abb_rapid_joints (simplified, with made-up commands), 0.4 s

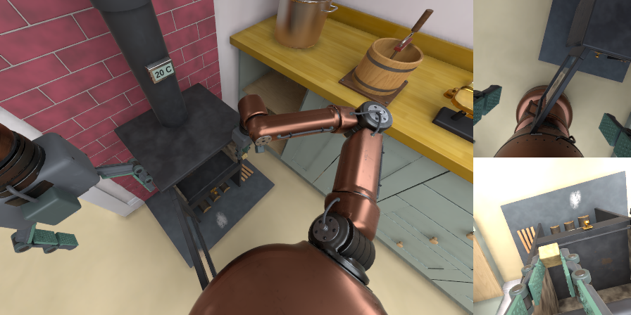R joints 55 90 -22 136 93 -92 61, 564 -341 739, 12 0 -99, 0 100 0, 27. L joints 153 61 -94 92 -47 100 -117, 507 64 1035, 0 0 -100, 0 -100 0, 138. Torso joints 113. Camera 287 -47 1381, 37 -35 -86, -69 -73 0
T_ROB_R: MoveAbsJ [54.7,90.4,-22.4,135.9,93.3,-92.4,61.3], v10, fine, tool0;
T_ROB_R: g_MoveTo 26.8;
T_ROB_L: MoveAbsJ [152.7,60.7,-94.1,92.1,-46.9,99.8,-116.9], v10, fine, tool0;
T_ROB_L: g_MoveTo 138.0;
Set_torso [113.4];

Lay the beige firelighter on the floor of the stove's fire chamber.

T_ROB_R: MoveAbsJ [44.4,84.1,-30.9,138.4,72.6,-84.7,64.4], v300, fine, tool0;
T_ROB_R: g_MoveTo 21.2;
